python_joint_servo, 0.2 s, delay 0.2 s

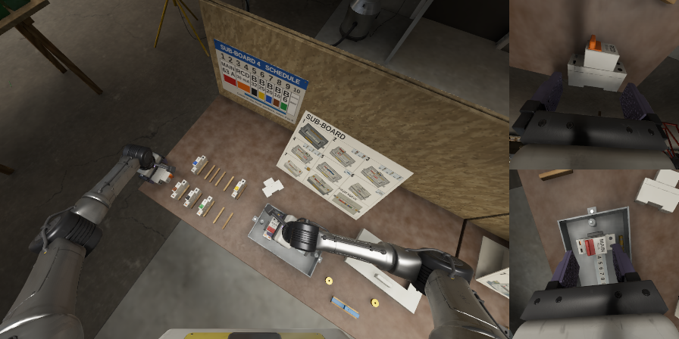R joints 20 40 -76 120 21 -63 20, 282 -80 133, 21 35 -91, 85 -53 0, 56. L joints 35 38 -52 55 51 -64 -103, 532 435 62, 4 8 -100, -91 42 0, 94. Torso joints 648. Base. Head 0 69. Camera 216 0 891, 36 0 -93, 0 -100 0
right.servo_j([0.350, 0.695, -1.332, 2.102, 0.359, -1.098, 0.347])
right.gripper.move(0.056)
left.servo_j([0.613, 0.658, -0.909, 0.952, 0.891, -1.125, -1.792])
left.gripper.move(0.094)
torso.move(0.648)
base.move(0.000, 0.000, 0.000)
head.move(0.001, 1.202)

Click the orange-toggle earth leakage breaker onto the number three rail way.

left.servo_j([0.614, 0.597, -0.913, 0.826, 0.888, -1.056, -1.842])
